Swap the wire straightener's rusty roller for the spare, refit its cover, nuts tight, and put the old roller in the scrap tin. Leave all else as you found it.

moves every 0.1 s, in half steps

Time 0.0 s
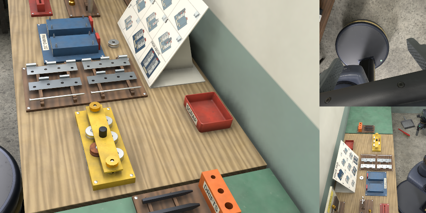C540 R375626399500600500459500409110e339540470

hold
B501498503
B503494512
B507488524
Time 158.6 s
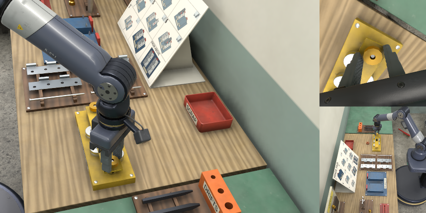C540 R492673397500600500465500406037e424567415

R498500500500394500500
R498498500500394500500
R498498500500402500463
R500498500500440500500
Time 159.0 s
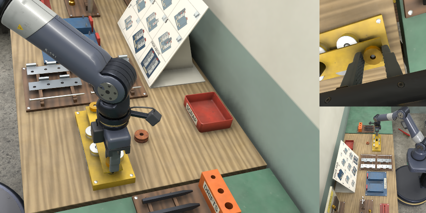C540 R492673397500600500538500407030e424567415

hold
hold
hold
hold
R498500500500548498500
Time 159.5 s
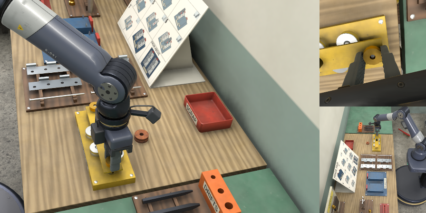C540 R492673397500600500536500407029e424567415

R498500500500596498500
R498500500500612500500
R498500500500612500500
R498500500500612500500
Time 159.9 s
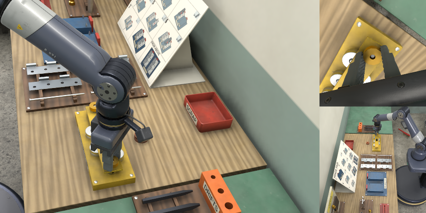C540 R492673397500600500455500411029e424567415

R498500500500614500500
R498500500500616500500
R498500500500612500500
R498500500500614500500
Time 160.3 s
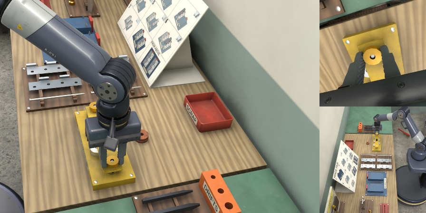C540 R492673397500600500403500478029e424567416

R498500500500614500500
R498500500500614500500
R498500500500614500500
R498500500500616500500
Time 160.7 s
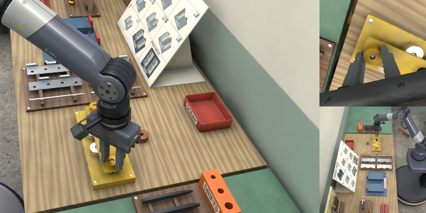C540 R492673397500600500420500560029e424567416

R498500500500610500500
R498500500500596500500
R498500500500580500500
R498500500500574500500
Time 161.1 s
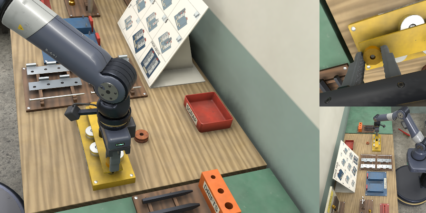C540 R492673397500600500476500597030e424567416

R498500500500568500500
R498498500500540500500
R498498500500514500500
hold
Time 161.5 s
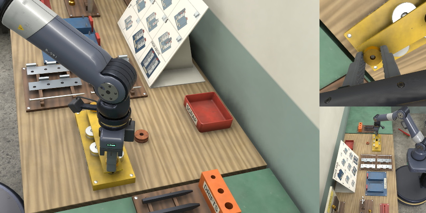C540 R492673397500600500499500600028e424567415

hold
R498498500500504500514
hold
hold
hold
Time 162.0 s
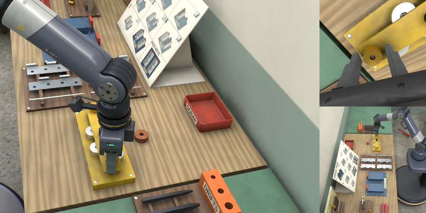C540 R492673397500600500500500600042e424567415

R500490500500488498500
R500476500500468498500
R501466508500442500514
R507464519500414500500
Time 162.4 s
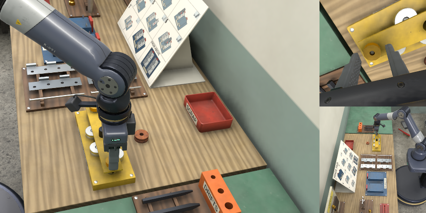C540 R492669398500600500475500597048e423565416

R514474534500400500500
R521484547500396500500
R526492554500392500500
R526496556500392500500
